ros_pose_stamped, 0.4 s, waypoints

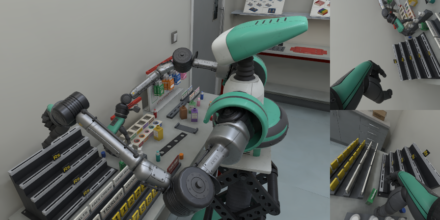R 523 119 959, -20 8 -98, 45 89 -2, 84, tips 15 -3 125, 21 96 126, 4 96 126, -12 96 122, -27 96 106. L 536 453 1250, 64 27 -72, -38 92 1, 24, tips 15 -20 124, 15 -74 126, 6 -43 74, -10 -40 66, -21 -39 59. Base. Camera 12 887 1675, 30 -81 -51, -94 -33 -3
right_pose: {position: {x: 0.5232, y: 0.1189, z: 0.9590}, orientation: {x: -0.230, y: -0.967, z: -0.014, w: 0.105}}
right_gripper: {position: 0.0840}
right_thumb: {thumb_x: 0.0154, thumb_y: -0.0029, thumb_z: 0.1247}
right_index: {index_x: 0.0211, index_y: 0.0960, index_z: 0.1256}
right_middle: {middle_x: 0.0038, middle_y: 0.0961, middle_z: 0.1256}
right_ring: {ring_x: -0.0125, ring_y: 0.0964, ring_z: 0.1217}
right_little: {little_x: -0.0274, little_y: 0.0962, little_z: 0.1065}
left_pose: {position: {x: 0.5360, y: 0.4530, z: 1.2495}, orientation: {x: -0.179, y: 0.910, z: 0.075, w: 0.367}}
left_gripper: {position: 0.0237}
left_thumb: {thumb_x: 0.0146, thumb_y: -0.0200, thumb_z: 0.1241}
left_index: {index_x: 0.0149, index_y: -0.0741, index_z: 0.1257}
left_middle: {middle_x: 0.0063, middle_y: -0.0434, middle_z: 0.0738}
left_ring: {ring_x: -0.0098, ring_y: -0.0402, ring_z: 0.0661}
left_little: {little_x: -0.0215, little_y: -0.0387, little_z: 0.0593}
base: {forward: 0.0000, left: 0.0000, turn_left: 0.000}

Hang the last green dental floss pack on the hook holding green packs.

right_pose: {position: {x: 0.5217, y: 0.1206, z: 0.9475}, orientation: {x: -0.232, y: -0.967, z: -0.017, w: 0.104}}
right_index: {index_x: 0.0211, index_y: 0.0962, index_z: 0.1256}
right_middle: {middle_x: 0.0039, middle_y: 0.0959, middle_z: 0.1255}
right_ring: {ring_x: -0.0124, ring_y: 0.0966, ring_z: 0.1217}
right_little: {little_x: -0.0275, little_y: 0.0966, little_z: 0.1063}
left_pose: {position: {x: 0.5360, y: 0.4523, z: 1.2499}, orientation: {x: -0.179, y: 0.910, z: 0.075, w: 0.366}}
left_gripper: {position: 0.0240}
left_thumb: {thumb_x: 0.0147, thumb_y: -0.0199, thumb_z: 0.1242}
left_index: {index_x: 0.0153, index_y: -0.0738, index_z: 0.1250}
left_middle: {middle_x: 0.0063, middle_y: -0.0441, middle_z: 0.0735}
left_ring: {ring_x: -0.0099, ring_y: -0.0405, ring_z: 0.0655}
left_little: {little_x: -0.0213, little_y: -0.0386, little_z: 0.0593}
base: {forward: -0.0002, left: -0.0002, turn_left: 0.000}
